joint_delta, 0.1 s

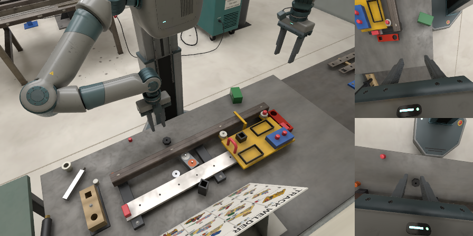R joints 51 56 -88 140 -127 87 -92, 338 -246 83, 0 0 -100, 6 100 0, 40. L joints 88 73 -93 134 86 -87 149, 423 361 258, 0 0 -100, -100 3 0, 69. Torso joints 830. Base. Camera 926 -448 835, -58 30 -76, 51 86 -5

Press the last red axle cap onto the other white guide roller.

R469613487513470425426500 L500499500500500499500500 B500500500
